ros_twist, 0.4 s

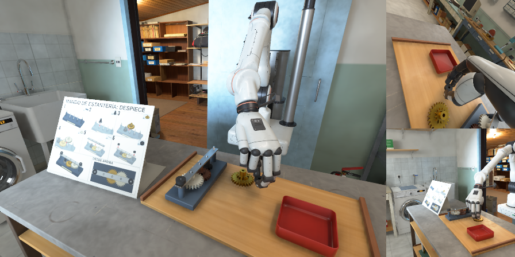R 572 136 938, -1 0 -100, 79 61 -1, 19, tips 22 47 176, 33 86 177, 8 89 178, -14 60 79, -31 59 72. Base. Camera 1104 210 1306, -80 -46 -38, -49 87 -2

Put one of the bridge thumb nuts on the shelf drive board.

twist: {linear: {x: 0.019, y: 0.044, z: -0.077}, angular: {x: 0.00, y: 0.01, z: -0.22}}
gripper: {position: 0.004}
thumb: {thumb_x: 0.000, thumb_y: 0.000, thumb_z: 0.000}
index: {index_x: 0.000, index_y: 0.000, index_z: 0.000}
middle: {middle_x: 0.000, middle_y: 0.000, middle_z: 0.000}
ring: {ring_x: 0.000, ring_y: 0.000, ring_z: 0.000}
little: {little_x: 0.000, little_y: 0.000, little_z: 0.000}
cmd_vel: {linear: {x: 0.000, y: 0.000}, angular: {z: 0.000}}
